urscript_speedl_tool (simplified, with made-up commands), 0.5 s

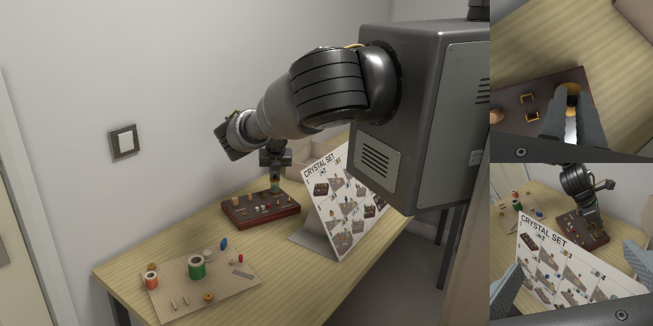R 403 308 1074, -84 54 1, -8 -14 99, 110. L 89 595 1185, 2 90 43, 100 0 -3, 12. Base. Camera 709, -1 42 91, 100 3 0

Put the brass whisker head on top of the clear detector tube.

right: speedl(in_tool([0.000, 0.000, 0.000, 0.00, 0.00, 0.00]), a=5)
right: rq_move(0)
left: speedl(in_tool([-0.014, 0.000, 0.029, 0.00, 0.00, 0.00]), a=5)
left: rq_move(235)
set_base([0.000, 0.000, 0.000])
